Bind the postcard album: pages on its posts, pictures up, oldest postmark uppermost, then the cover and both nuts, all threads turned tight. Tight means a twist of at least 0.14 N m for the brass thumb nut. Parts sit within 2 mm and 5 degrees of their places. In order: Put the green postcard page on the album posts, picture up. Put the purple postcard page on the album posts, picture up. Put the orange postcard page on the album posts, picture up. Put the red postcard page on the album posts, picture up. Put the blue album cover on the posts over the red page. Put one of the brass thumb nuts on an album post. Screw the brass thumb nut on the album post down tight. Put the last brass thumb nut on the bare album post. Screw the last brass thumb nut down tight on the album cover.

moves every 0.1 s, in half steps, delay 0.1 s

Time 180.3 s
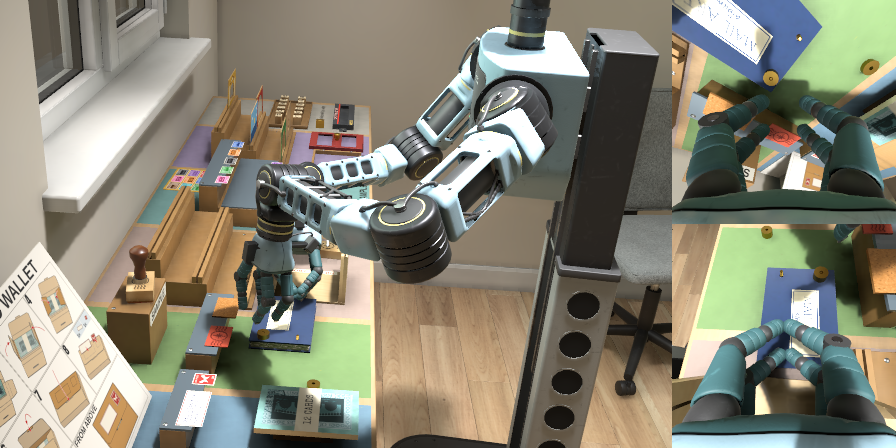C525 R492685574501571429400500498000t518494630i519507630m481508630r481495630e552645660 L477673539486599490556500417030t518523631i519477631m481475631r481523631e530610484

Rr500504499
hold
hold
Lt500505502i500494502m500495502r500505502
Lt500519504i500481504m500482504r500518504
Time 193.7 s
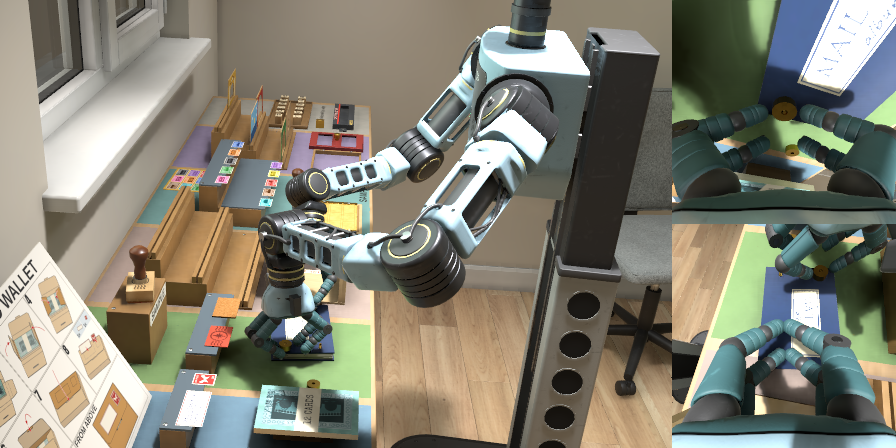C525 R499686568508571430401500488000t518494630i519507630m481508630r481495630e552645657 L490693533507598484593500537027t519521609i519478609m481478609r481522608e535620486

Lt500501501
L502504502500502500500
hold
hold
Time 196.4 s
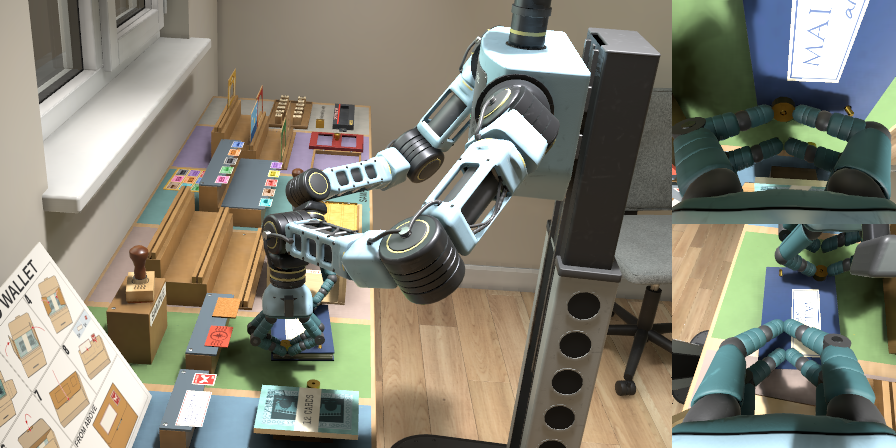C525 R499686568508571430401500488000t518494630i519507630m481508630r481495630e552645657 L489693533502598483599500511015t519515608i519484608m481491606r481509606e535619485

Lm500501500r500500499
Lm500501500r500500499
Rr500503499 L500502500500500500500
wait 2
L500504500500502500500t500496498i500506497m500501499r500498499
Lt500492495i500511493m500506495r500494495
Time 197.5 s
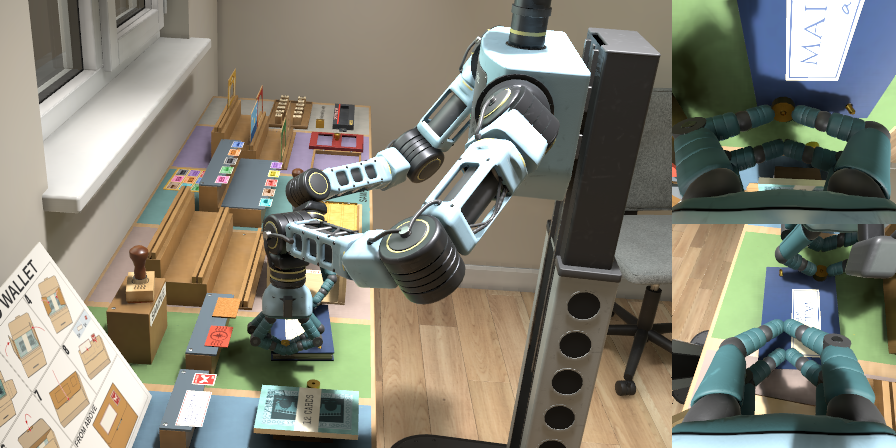C525 R499686568508571430401500488000t518494630i519507630m481508630r481495630e552645657 L489693533501598483600500506014t519514607i519484607m481494604r481505603e535619485

L496504502500526498500m500507495
L496504502500526498500
L496504502500524500500
L498504502498520500500
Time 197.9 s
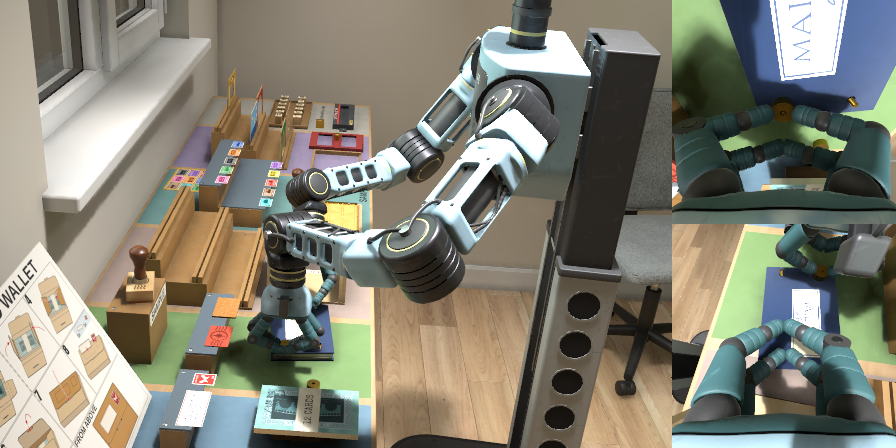C525 R499686568508571430401500488000t518494630i519507630m481508630r481495630e552645657 L488693533499599483600499493014t519514607i519484607m481495604r481505603e535618485

hold
hold
hold
L500504500500502500500
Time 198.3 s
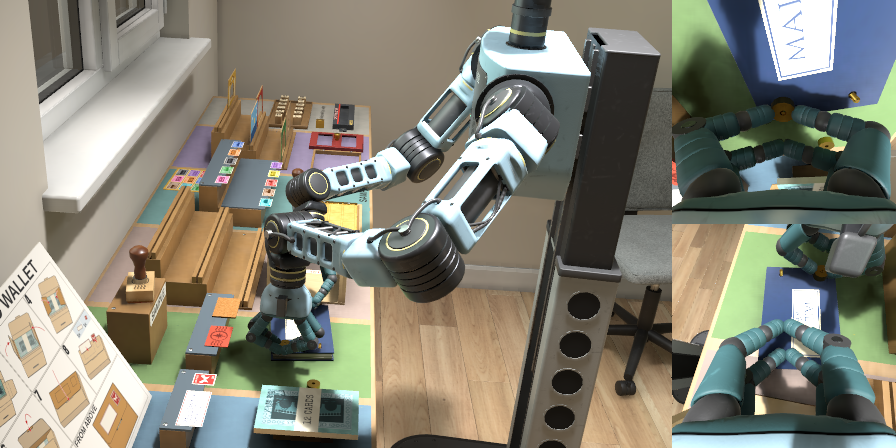C525 R499686568508571430401500488000t518494630i519507630m481508630r481495630e552645657 L488693533498598482599499486014t519514607i519484607m481495604r481505603e534618485

hold
hold
hold
L498504502498514500500
L496504502498526500500
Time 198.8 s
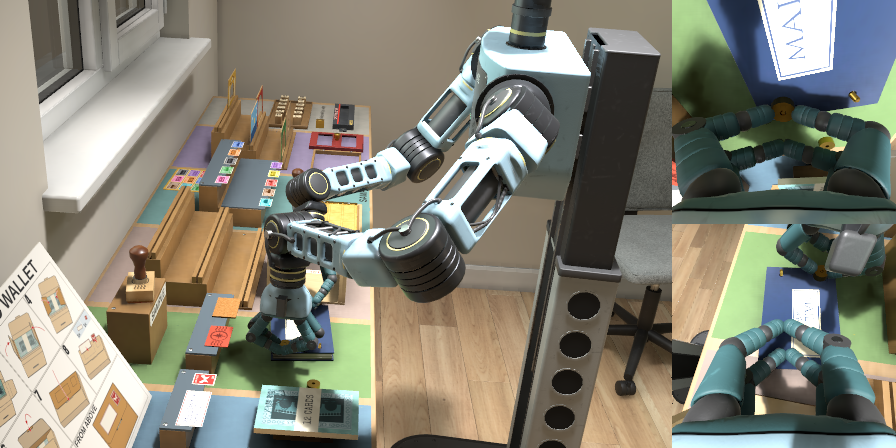C525 R499686568508571430401500488000t518494630i519507630m481508630r481495630e552645657 L488693533498599483599499485014t519514607i519484607m481495604r481505603e535618485

L496504502500534500500
L496504502500536500500
L496504504500532500500
L498504502498526500500
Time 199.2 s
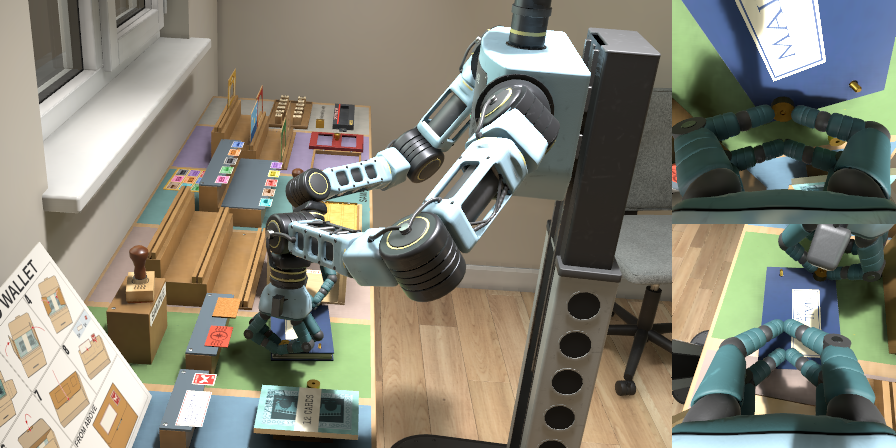C525 R499686568508571430401500488000t518494630i519507630m481508630r481495630e552645657 L487693533495599484595499470014t519514607i519484608m481495604r481505603e535617484

L498504502498518500500
L500506502t500492497i500515490m500506496r500495497
Lt500494498i500510494m500503498r500497498
Lt500496500i500507497m500501501r500500501
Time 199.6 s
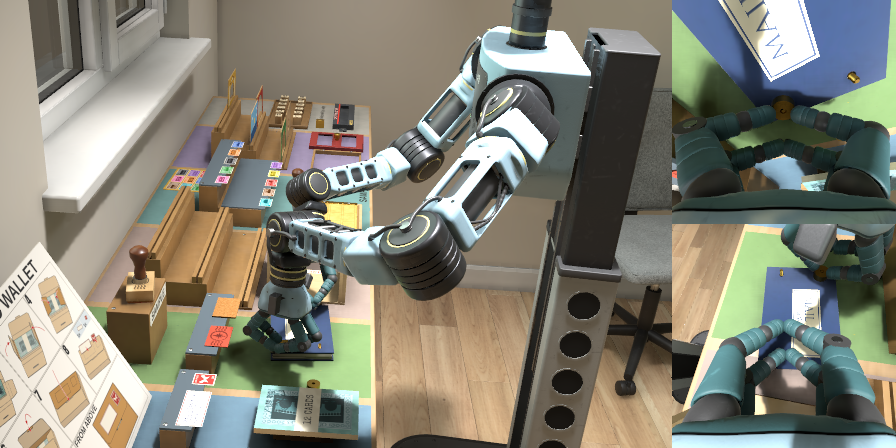C525 R499686568508571430401500488000t518494630i519507630m481508630r481495630e552645657 L486693533494599484591499459012t519513606i519485606m481494604r481505604e534617484

Lt500498501i500504499m500498502r500502502
Lt500499501i500502500m500496502r500504502
Li500501500m500499500r500501500
L502510500500498502500t500500499i500501500m500502499r500498499
Lt500502500i500498500m500500499r500500499
L502508500498502500500t500505500i500496500m500497499r500503499
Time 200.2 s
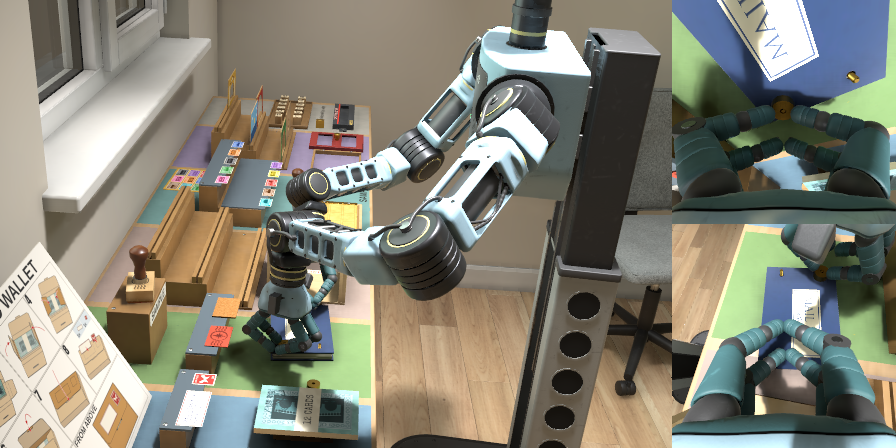C525 R499686568508571430401500488000t518494630i519507630m481508630r481495630e552645657 L486693533494599484591499458013t519513607i519485607m481492606r481508606e535617484

Lt500510502i500491503m500487501r500513501
Lt500511502i500489504m500486502r500514502
L502492502t500509503i500489505m500488503r500512503
L504474500500498502500t500508502m500493502
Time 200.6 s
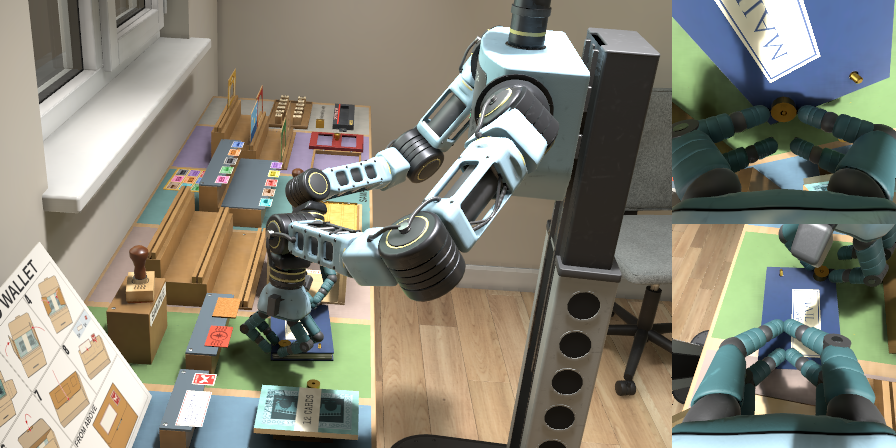C525 R499686568508571430401500488000t518494630i519507630m481508630r481495630e552645657 L486693533494599484591499458026t519521607i519479607m481484606r481517606e534617484

L504454498502494502500t500506502i500492504r500504502
L507436495504488500500t500501500i500498500m500498501
L520436484512474499500t500499500i500502499
L538452470527452497500i500503498
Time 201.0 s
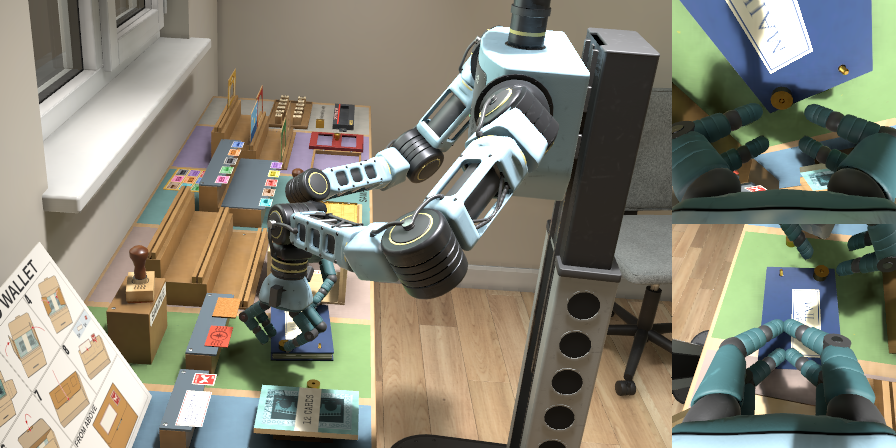C525 R499686568508571430401500488000t518494630i519507630m481508630r481495630e552645657 L487687533494599485592500460036t519525610i519473611m481477608r481523609e535614482

L553472458537432496500
L562484451543420495500
L558494452541424495500
L549510461533438496500
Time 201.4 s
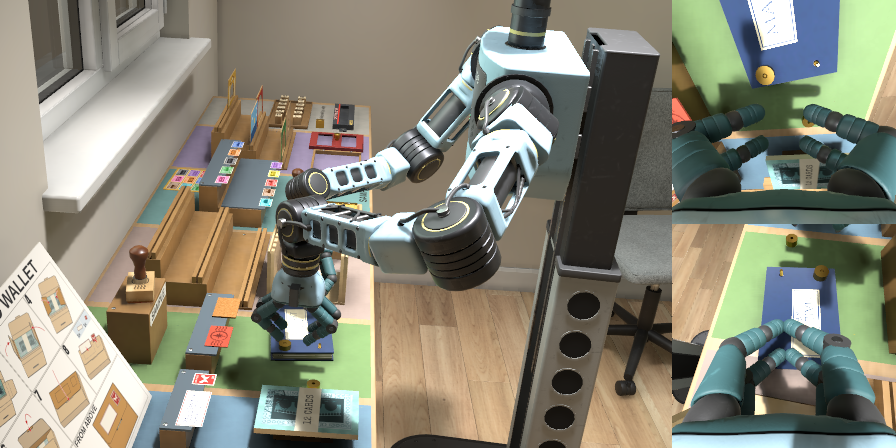C525 R499686568508571430401500488000t518494630i519507630m481508630r481495630e552645657 L494681527497600501600503492033t519524609i519476609m481477609r481524609e545605473

L533526474523456497500
L520536486
L509534495506490501500
L504522498
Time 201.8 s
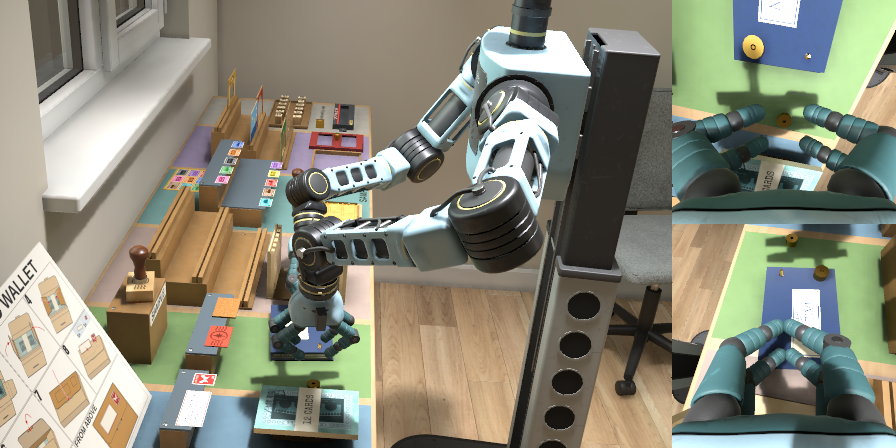C525 R499686568508571430401500488000t518494630i519507630m481508630r481495630e552645657 L500684522497599516598500521032t519524609i519476609m481477609r481524609e553597468

hold
L502504502500500500500
hold
L502500502
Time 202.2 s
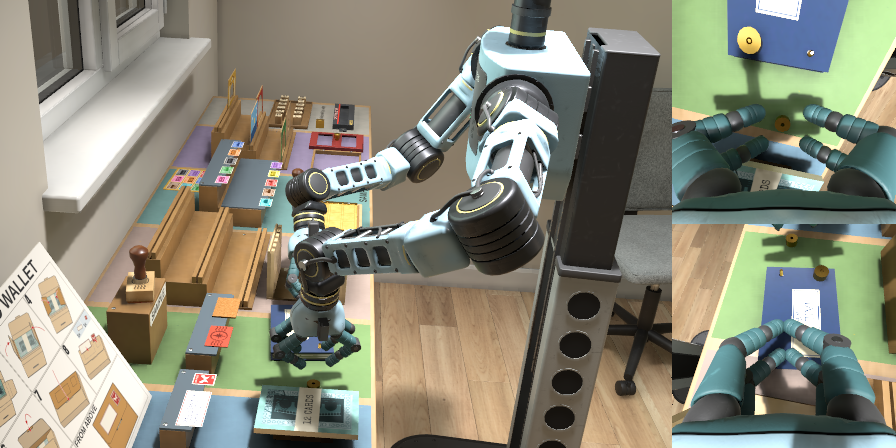C525 R499686568508571430401500488000t518494630i519507630m481508630r481495630e552645657 L500687522496599517598500522032t519524609i519476609m481477609r481524609e553597468

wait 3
L500506500
L498512500
L498522500
L500528502500500502500
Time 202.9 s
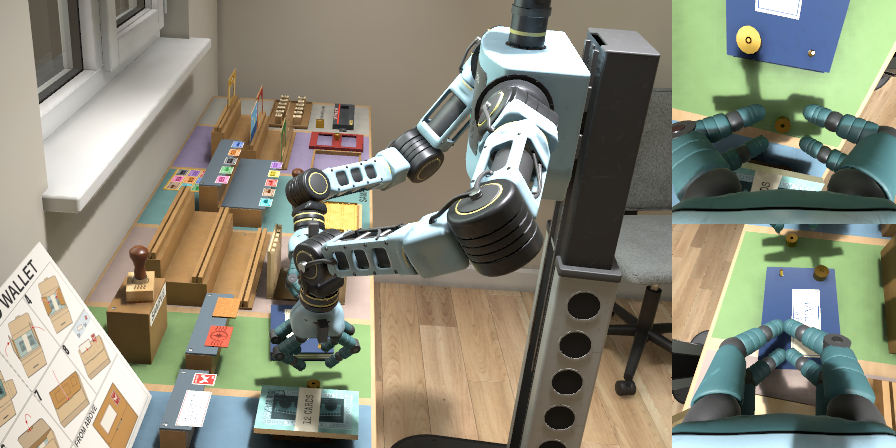C525 R499686568508571430401500488000t518494630i519507630m481508630r481495630e552645657 L500688522497599517598500522032t519524609i519476609m481477609r481524609e553598468

L502530502
L502530502
L502528500
L502524502
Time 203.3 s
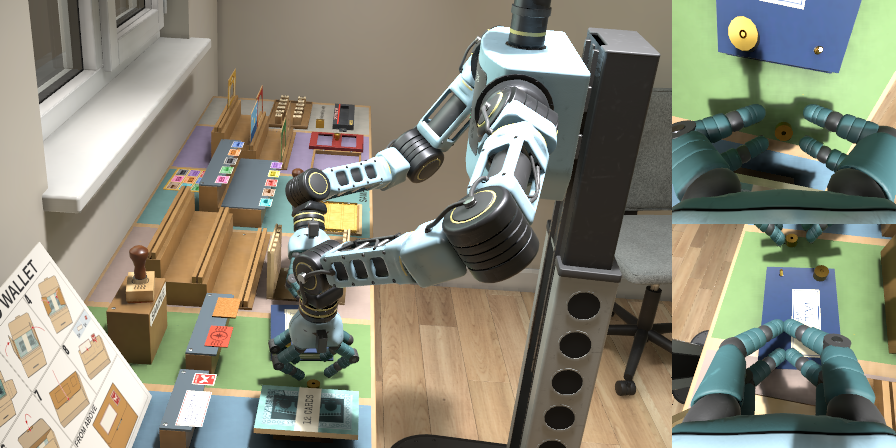C525 R499686568508571430401500488000t518494630i519507630m481508630r481495630e552645657 L500693522496599517598500522032t519524609i519476609m481477609r481524609e552601469

L502520500
L502516502
L502510502
L500508500
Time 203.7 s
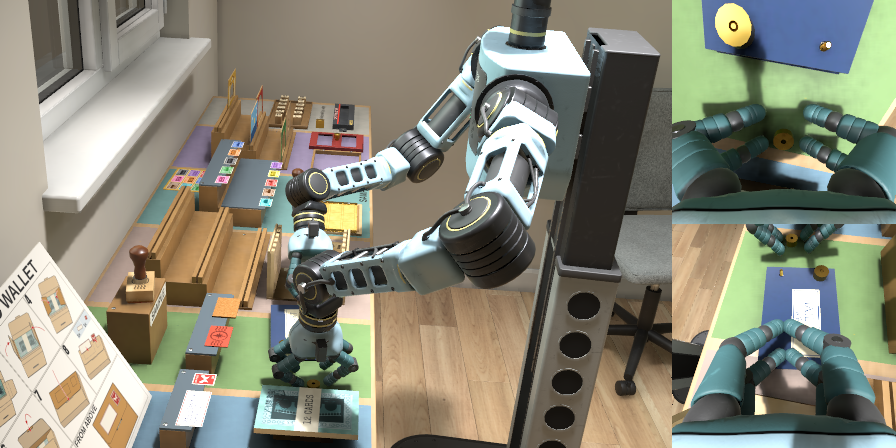C525 R499686568508571430401500488000t518494630i519507630m481508630r481495630e552645657 L500697522496599517598500522032t519524609i519476609m481477609r481524609e551603470

hold
Lm500499501
hold
L502504500r500500502
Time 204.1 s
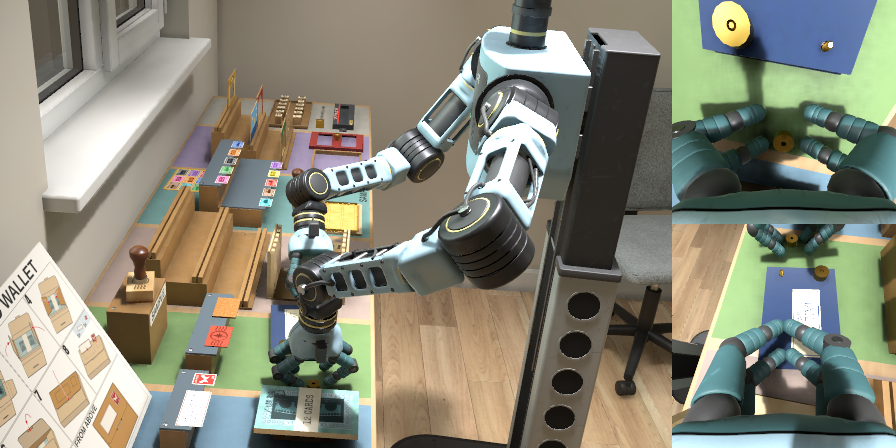C525 R499686568508571430401500488000t518494630i519507630m481508630r481495630e552645657 L500697522496599516598500522032t519524609i519476609m481477608r481524608e551603470

hold
Lm500498502
Lt500495500i500505500m500504501r500495501
hold
Lt500495500i500505500
Lt500495500i500505500m500504501r500496501
Lt500495500i500505500m500504501r500496501
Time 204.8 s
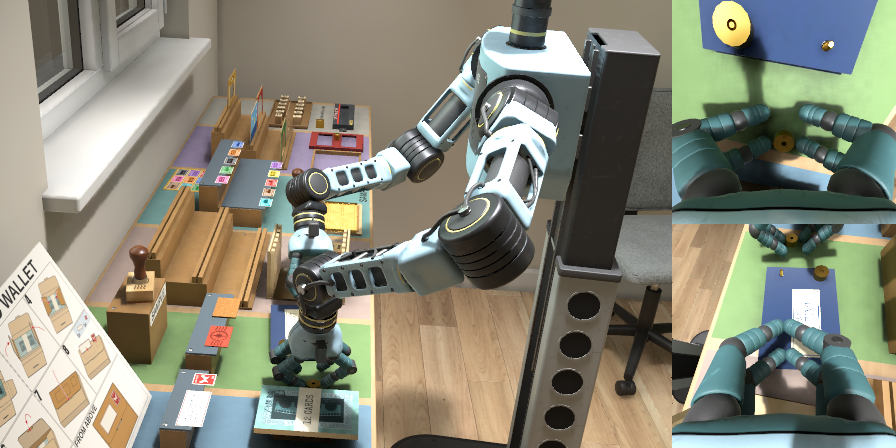C525 R499686568508571430401500488000t518494630i519507630m481508630r481495630e552645657 L500697522496599516598500522025t519520609i519480609m481479608r481520608e551603470

Lt500495500i500505500m500504501r500496501
Lt500495500i500505500m500504501r500496501
Lt500495500i500505500m500499501r500501501
Lt500495500i500505500
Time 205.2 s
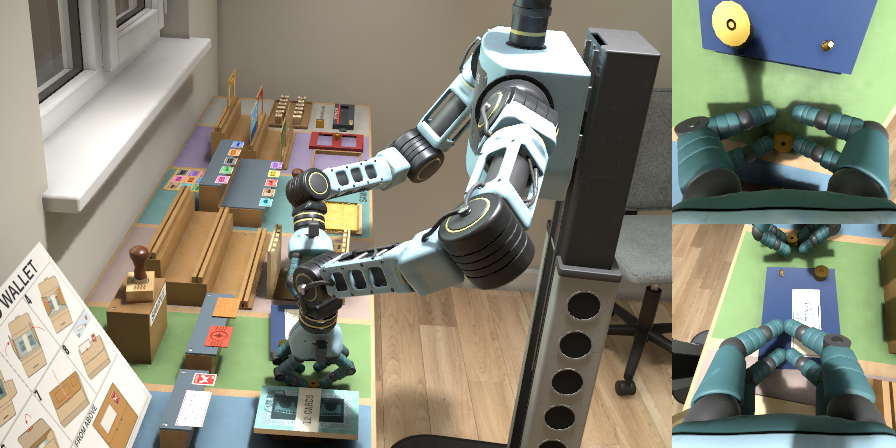C525 R499686568508571430401500488000t518494630i519507630m481508630r481495630e552645657 L500697522496599516598500522013t519514609i519485609m481483608r481516608e551603470

Lt500495500i500505500
Lt500495500i500505500
Lt500495500i500505500
Lt500499499i500500499m500500501r500500501
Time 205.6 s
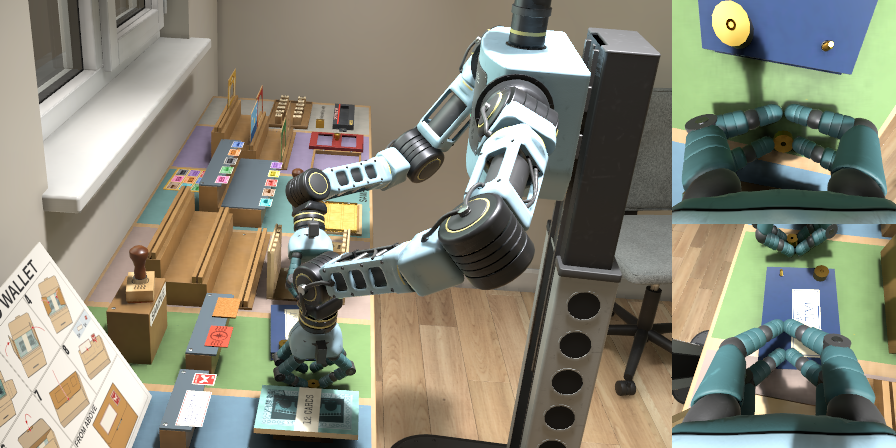C525 R499686568508571430401500488000t518494630i519507630m481508630r481495630e552645657 L500698522496599516598500522002t519508609i519491609m481483608r481516608e551603470

Lt500499498i500502498m500502500r500498500
Lt500500498i500501498
Li500502498m500503499
Rr500502499 Lm500502500
Li500501499r500499500
hold
hold
hold
hold
hold
hold
hold
hold
hold
hold
hold
hold
hold
hold
hold
hold
hold
hold
hold
Rr500503499
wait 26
L502498500
L502494500
L502484502
L502476504
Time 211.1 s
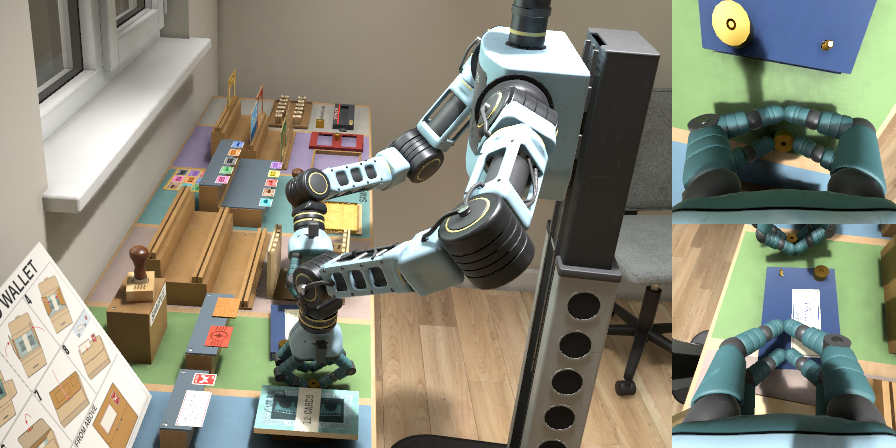C525 R499686568508571430401500488000t518494630i519507630m481508630r481495630e552645657 L500697522496599516598500522000t519506608i519493608m481483608r481517608e551603470

L501466510500494500500
L502460516500488500500
L501458526500472500500
L502458534500454500500
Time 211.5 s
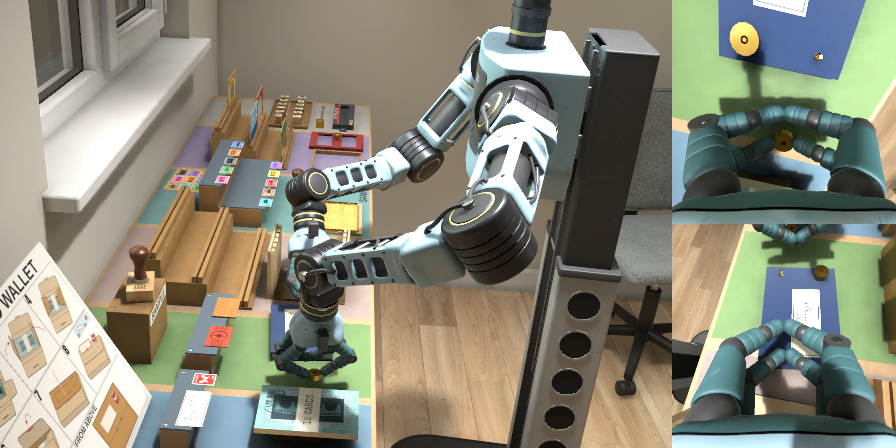C525 R499686568508571430401500488000t518494630i519507630m481508630r481495630e552645657 L500692523495599516596500526000t519506608i519493608m481483609r481517608e552601469

L501466544500432500500
L500472550500416500500e485510506
L500482552502402500500e481522512
L500490550502394500500
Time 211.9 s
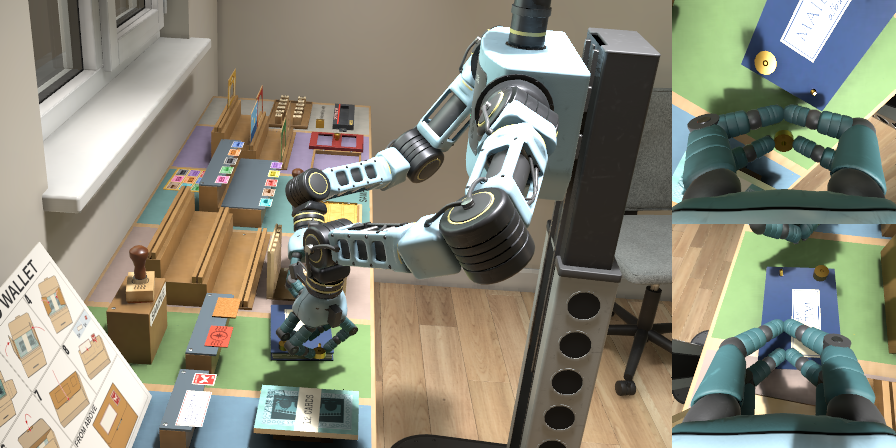C525 R499686568508571430401500488000t518494630i519507630m481508630r481495630e552645657 L500686530490599513579500561000t519506608i519493608m481483609r481517608e551601469

L501496544500390500500
L502500536500390500500
L503500529500398502500
L504500521500410502500
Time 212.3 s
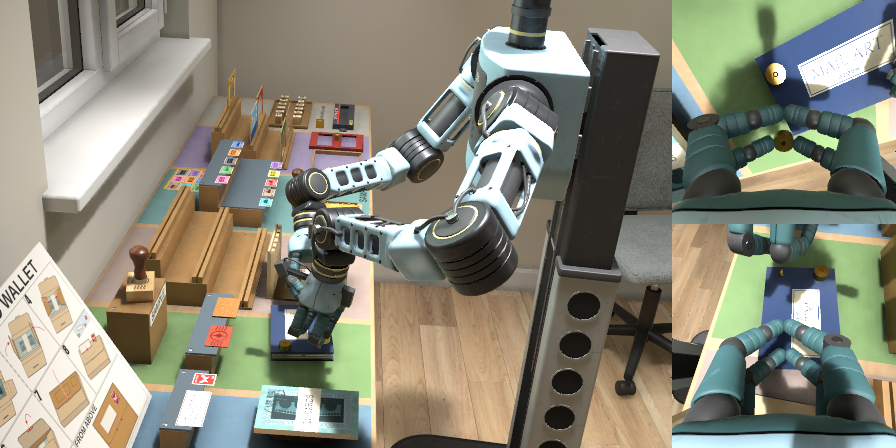C525 R499686568508571430401500488000t518494630i519507630m481508630r481495630e552645657 L500686536485599506536500593000t519506608i519493608m481483609r481517608e548607472

L505502513500430502500
L505502509500450500500
L504502504500468500500
hold
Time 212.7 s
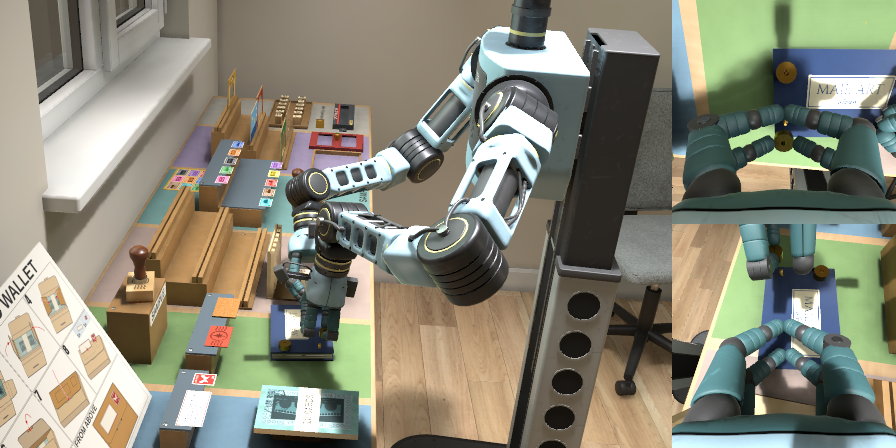C525 R499686568508571430401500488000t518494630i519507630m481508630r481495630e552645657 L500686539483598498490500600000t519506608i519493608m481483609r481517608e546613475

L502500502500492500500
hold
L502498500
hold
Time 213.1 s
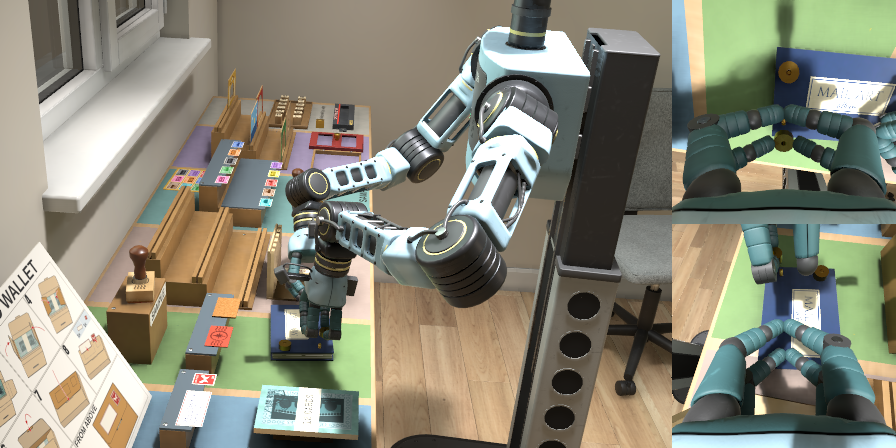C525 R499686568508571430401500488000t518494630i519507630m481508630r481495630e552645657 L500686539483598498485500599000t519506608i519493608m481483609r481517608e546614476

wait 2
L496502502
L492504501
L488506501
L488508499
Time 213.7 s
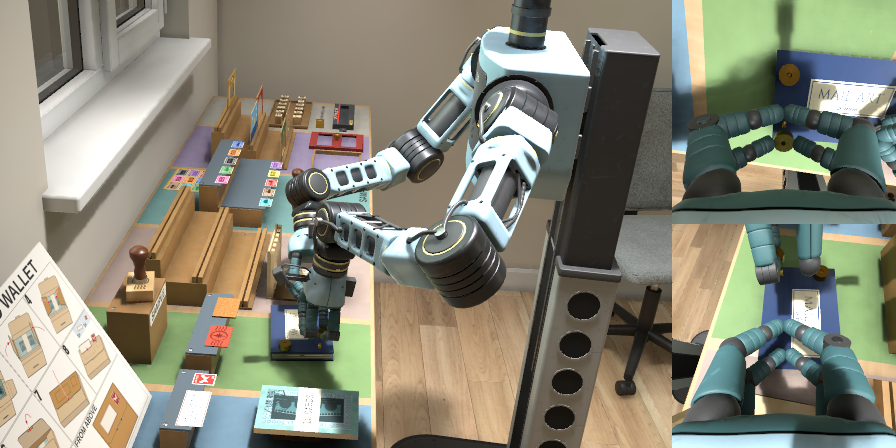C525 R499686568508571430401500488000t518494630i519507630m481508630r481495630e552645657 L499687539483599497485500599000t519506608i519493608m481483609r481517608e546614476

L492510499
L496512500
L500510502
L502508502
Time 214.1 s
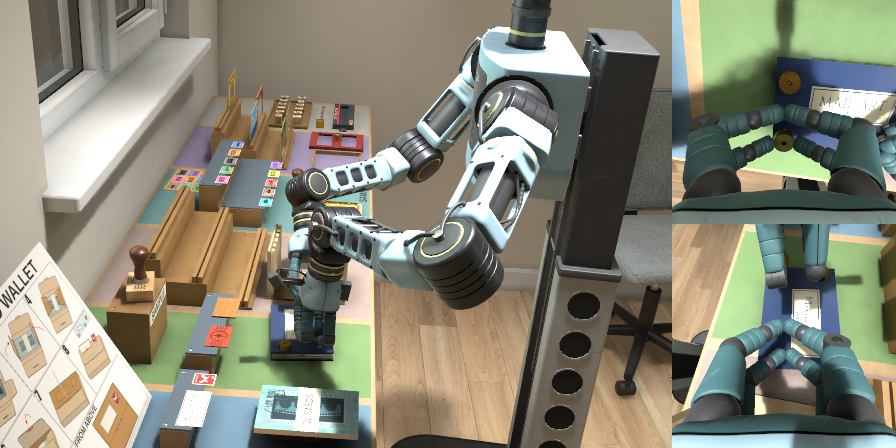C525 R499686568508571430401500488000t518494630i519507630m481508630r481495630e552645657 L498689538483599498485500599000t519506608i519493608m481483609r481517608e545615476

L502506502
L502506500
L502506500
L502506500
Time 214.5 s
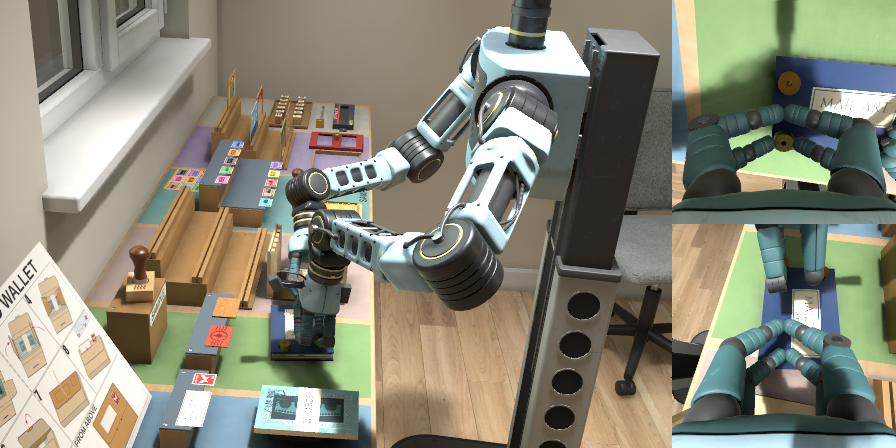C525 R499686568508571430401500488000t518494630i519507630m481508630r481495630e552645657 L498690538483599498485500599000t519506608i519493608m481483609r481517608e545615477

L502506502
L502508502
L502508502
L502508502
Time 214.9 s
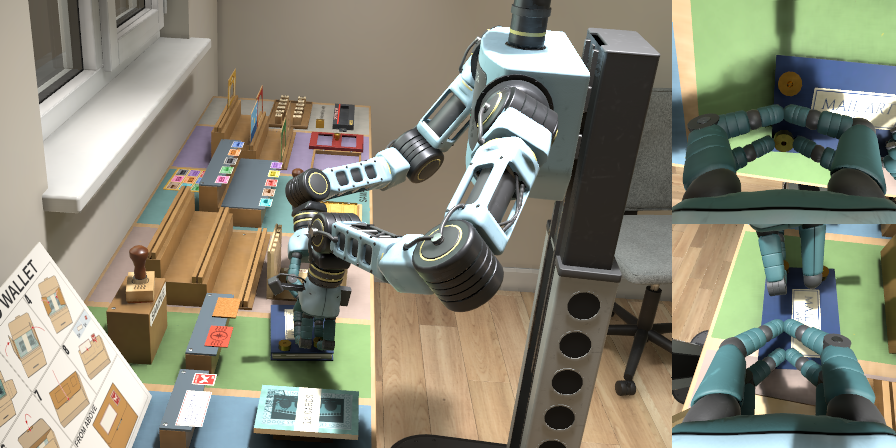C525 R499686568508571430401500488000t518494630i519507630m481508630r481495630e552645657 L498691538483599497485500599000t519506608i519493608m481483609r481517608e545616477

hold
hold
hold
L499500506500534502500
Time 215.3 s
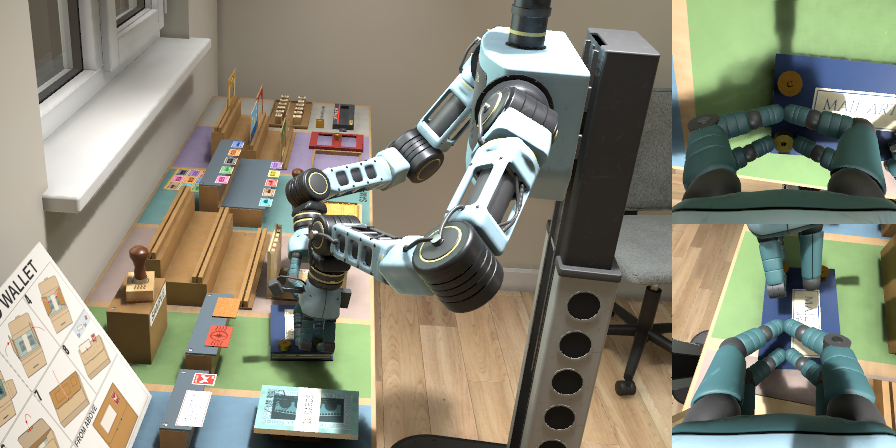C525 R499686568508571430401500488000t518494630i519507630m481508630r481495630e552645657 L498692538483599498485500599000t519506608i519493608m481483608r481517608e545616477

L501500512500570500500
L504500519500606500500
L508500521500628500500e493476493
L512500521500640500500
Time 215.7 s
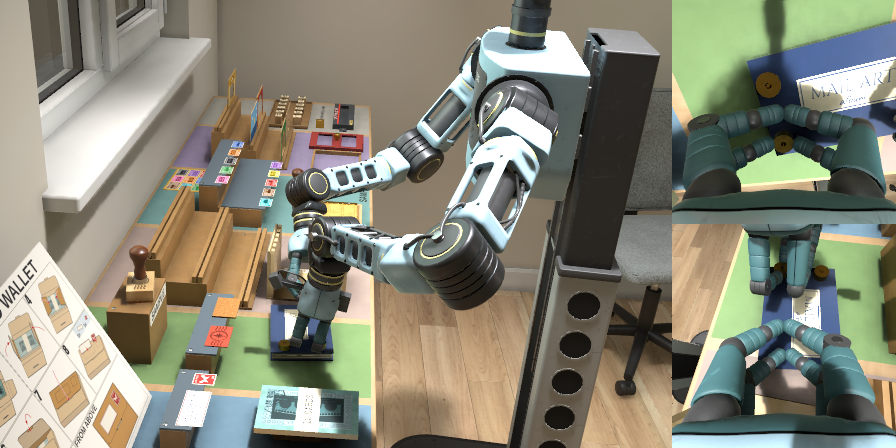C525 R499686568508571430401500488000t518494630i519507630m481508630r481495630e552645657 L498692541484599504526500597000t519506608i519493608m481483608r481517608e545615477

L516500520500644500500
L520500516500646500500
L523500513500648500500
L525500509502648500500
